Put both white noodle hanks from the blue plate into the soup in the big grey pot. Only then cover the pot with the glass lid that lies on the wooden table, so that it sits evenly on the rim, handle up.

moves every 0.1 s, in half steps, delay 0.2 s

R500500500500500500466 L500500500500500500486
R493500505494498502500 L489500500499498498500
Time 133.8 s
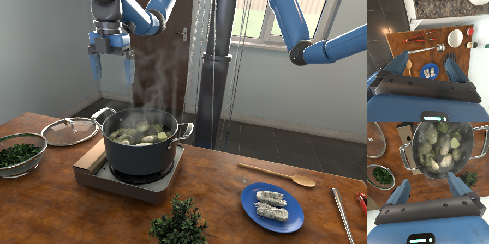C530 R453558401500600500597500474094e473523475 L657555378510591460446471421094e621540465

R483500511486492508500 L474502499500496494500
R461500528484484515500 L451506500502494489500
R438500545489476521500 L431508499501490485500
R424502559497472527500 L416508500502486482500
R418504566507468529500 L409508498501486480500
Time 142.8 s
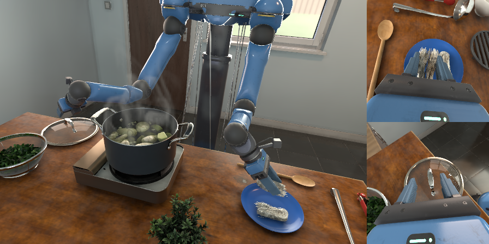C530 R377620466445567550567500574060e456601499 L586631376565569468454502411042e577606467

L426434513504534500500
L425434512504534500500
L426434513505534502500
L424434514503536503500
L424436514503536503500
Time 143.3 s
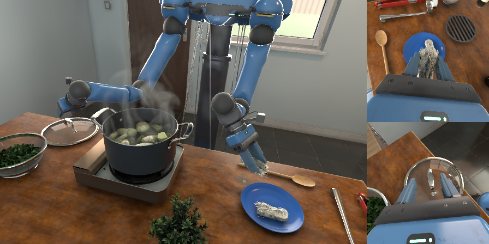C530 R377620466445567550567500574060e456601499 L566612379551571451428505431042e571606471

L422438515505534502500
L423438517504534500500
L420444520504536500500
L418450521505536502500
L417456523503534503500
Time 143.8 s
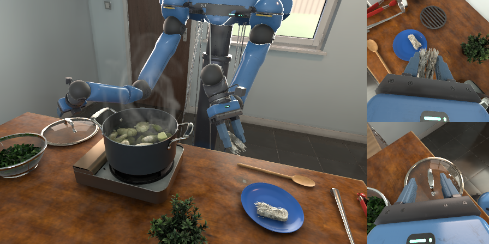C530 R377620466445567550567500574060e456601499 L545595384531574440409506460042e563602470

L416464526503534503500
L412470527505536502500
L411476530505536502500
L410482533505536502500
L409488535505536502500
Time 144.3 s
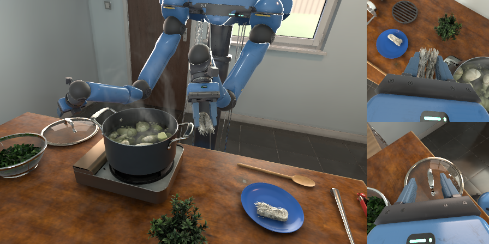C530 R377620466445567550567500574060e456601499 L521584391508577436400505493042e554597470

L405492537503536503500
L404496539503534503500
L404500541505534502500
L404502541505536502500
L410504539503536503500
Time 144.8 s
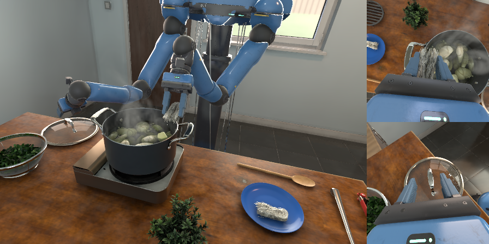C530 R377620466445567550567500574060e456601499 L497582399488579440403503523042e546593473

L421510535503534503500
L436532529503526503500
L453554522503516501500
L475564512
L493562503
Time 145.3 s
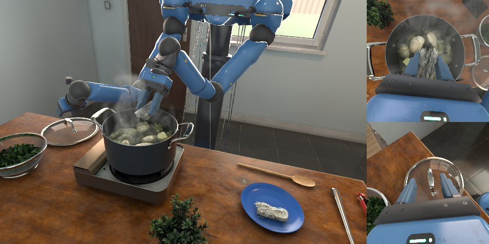C530 R377620466445567550567500574060e456601499 L474586409470581449414500552042e540590476

L500554500
L502538499
L503520501
hold
hold
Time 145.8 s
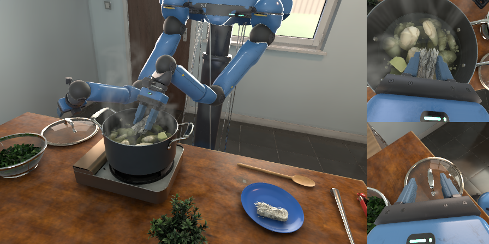C530 R377620466445567550567500574060e456601499 L470602411468581451416500554042e544596480

L500498500
hold
hold
L500500500500500500518
hold
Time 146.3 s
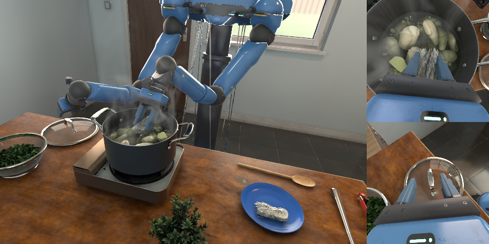C530 R377620466445567550567500574060e456601499 L470602411468581451416500554042e544596480

hold
hold
hold
hold
L502488499
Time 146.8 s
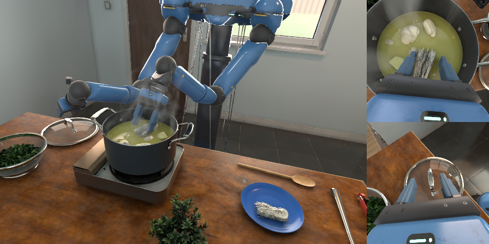C530 R377620466445567550567500574060e456601499 L470602411468581451416500554060e544596480

L503470501
L507452497500498500520
L519436488498496501500
L538440477498488501500
L556462468496474501500
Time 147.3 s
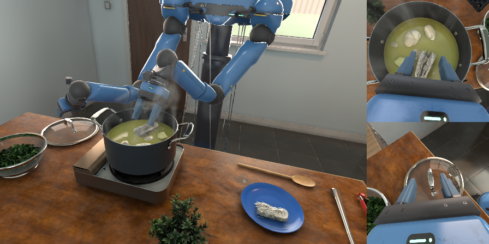C530 R377620466445567550567500574060e456601499 L471594410469581450415500553060e542594478

L569484461496466500500
L577494455496464500500
L581498454494464500500
L582500456496466500500
L580500457496466500500
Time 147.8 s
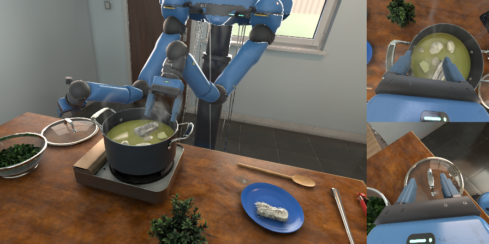C530 R377620466445567550567500574060e456601499 L487587401481579442405501532080e544593474

L582502456494464500500
L580508458493464498500
L579512459496464500500
L577514462496464500500
L576520464494466500500
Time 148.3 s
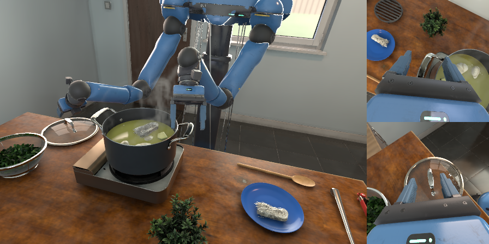C530 R377620466445567550567500574060e456601499 L509588389502576435400502499080e551595471

L575526467494466500500
L574530469496464500500
L573532472496464500500
L571536473496466500500
L570542475494466500500
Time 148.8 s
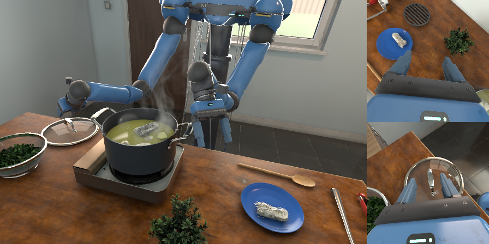C530 R377620466445567550567500574060e456601499 L533595378526573436407500462080e557598468

L569548478494464500500
L569552478496464500500
L567554479496466500500
L566554481494466500500
L566554481494466500500
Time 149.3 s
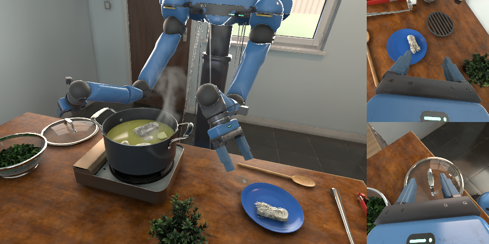C530 R377620466445567550567500574060e456601499 L552608372546570445425498434080e563599466

L564552482496466500500
L560550483496468500500
L550542485496474500500
L537530490498482501500
L521516494498488501500
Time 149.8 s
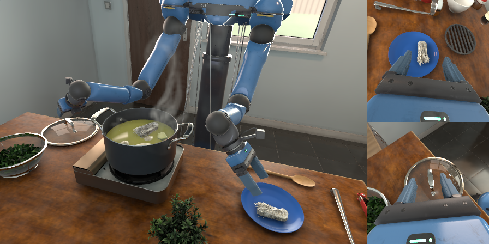C530 R377620466445567550567500574060e456601499 L569623367562567459450494414080e568598462

hold
hold
hold
hold
L509510496500500500489
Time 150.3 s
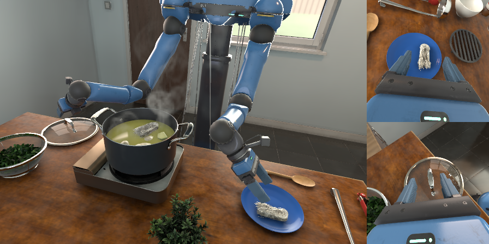C530 R377620466445567550567500574060e456601499 L573626365565567463456493410080e569596459

L521522492
L531536490
L535542486
L532542488
L522538490500498500500
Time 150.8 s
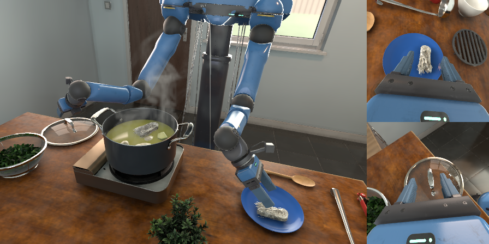C530 R377620466445567550567500574060e456601499 L578633364565567463457493410069e571597459

L510536494
L505532496
L501528497
L502520499
L500510500
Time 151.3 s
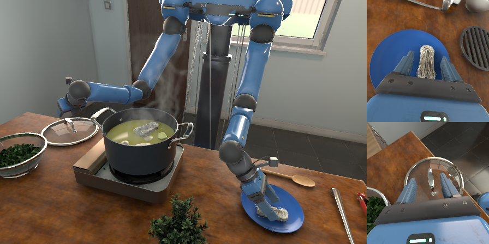C530 R377620466445567550567500574060e456601499 L583643361565567464457493410069e573596457

hold
hold
L500500500500500500469
hold
hold
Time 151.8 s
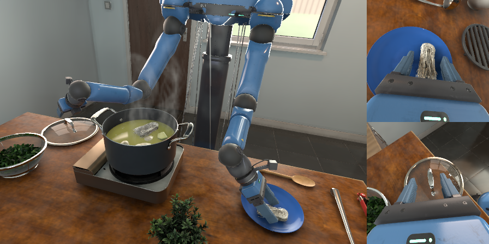C530 R377620466445567550567500574060e456601499 L583645361565567464457493410069e573595456

L500500500
hold
hold
hold
hold
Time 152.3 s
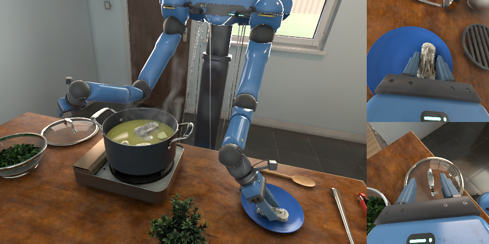C530 R377620466445567550567500574060e456601499 L583645361565567464457493410043e573595456

L500500500500500500493
L500500500500500500504
hold
hold
hold
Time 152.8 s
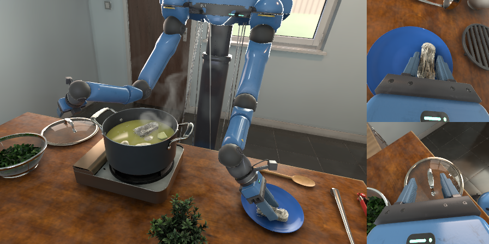C530 R377620466445567550567500574060e456601499 L583645361565567464457493410043e573595456

hold
hold
L500480500501506502505
L498458501503514501500
L488434502502522499500
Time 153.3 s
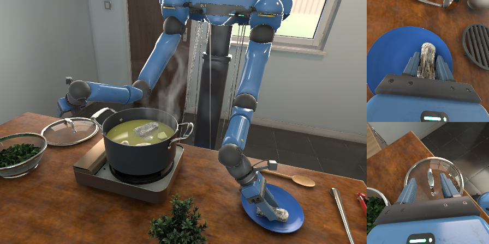C530 R377620466445567550567500574060e456601499 L582645361565567464457493410043e573595456

L472420506504528499500
L453418516504530499500
L437422520504530499500
L428426524504530500500
L426430524506530500500
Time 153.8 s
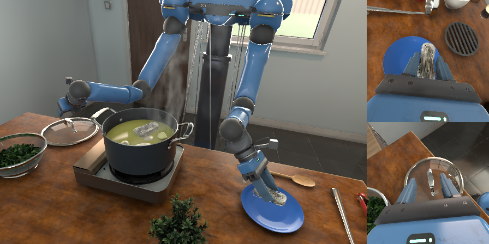C530 R377620466445567550567500574060e456601499 L574625363554568451436496423043e574602463

L428432524506530498500
L426430524504530499500
L425430527504532500500
L425430527504532500500
L422434526504532500500
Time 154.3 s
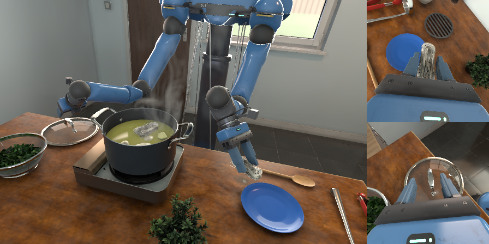C530 R377620466445567550567500574060e456601499 L554606370539570440417499445043e567602467

L419440529504532500500
L413446531504532500500
L410452533506532500500
L408460533504532500500
L405468537504534500500
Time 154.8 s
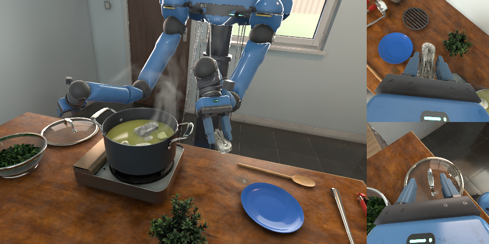C530 R377620466445567550567500574060e456601499 L531589378519573434404501473043e558597466

L403476537504534500500
L402482540504532500500
L400490541504532500500
L398496541504532500500
L400500541504532500500
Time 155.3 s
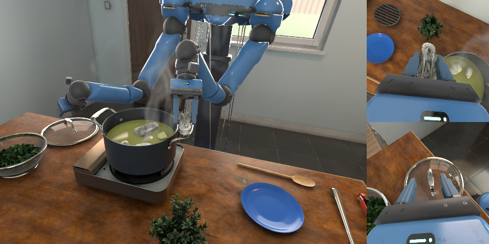C530 R377620466445567550567500574060e456601499 L507582387501576435400502501043e548591468

L400500541504532500500
L400500541504530500500
L400500541504530500500
L402504542505534502500
L408510540505532502500
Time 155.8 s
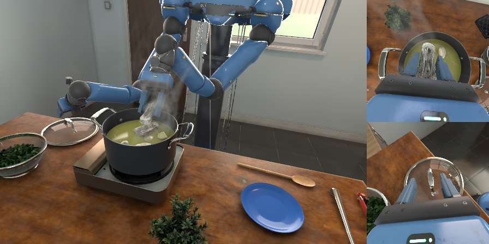C530 R377620466445567550567500574060e456601499 L478582398482579441405502531043e538585472

L422528532504524500500
L441548525503518501500
L470562511
L493564503
L502554499
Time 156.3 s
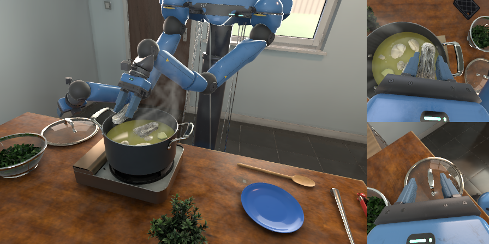C530 R377620466445567550567500574060e456601499 L455588408468581450416500554043e532580475

L502538499
L502520499
hold
hold
hold
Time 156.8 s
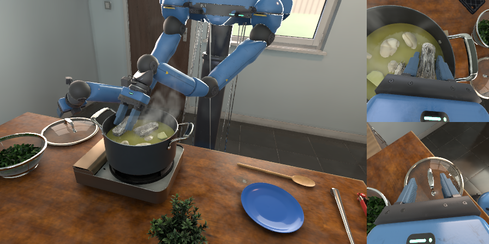C530 R377620466445567550567500574060e456601499 L454601408467581451416499555043e534585477

L501500502500500500517
hold
hold
hold
hold
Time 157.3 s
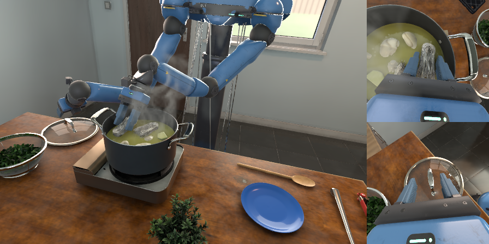C530 R377620466445567550567500574060e456601499 L454601408467581451416499555052e535585478

hold
R496506506500500500490 L502488499
R487520516 L502470499
R476536526 L511452496
R467550536499498498500 L531436490498496501500
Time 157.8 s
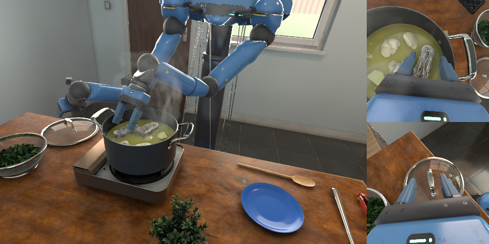C530 R377621467445567550567500574060e456601499 L454600408467581451416499555060e534585477

R467554536497496499500 L556440483496490501500
R473550530 L580464474494486500500
R482542520 L597484467494482500500
R488534513 L600492466494482502500
R492524507500500500460 L600494466494482502500
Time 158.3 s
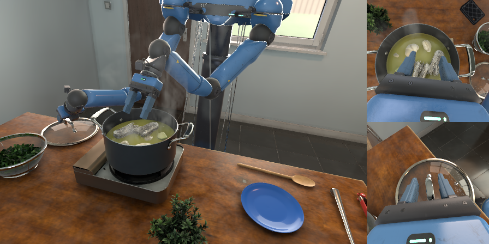C530 R368635475445567549566500575050e455604505 L468586404471578445412501548060e537586475

R497510503500500500460 L601496468494482500500
R500500500500500500464 L601494468492482501500
R500498500 L601494468492482501500
L601496468494482500500
L601496468494482502500
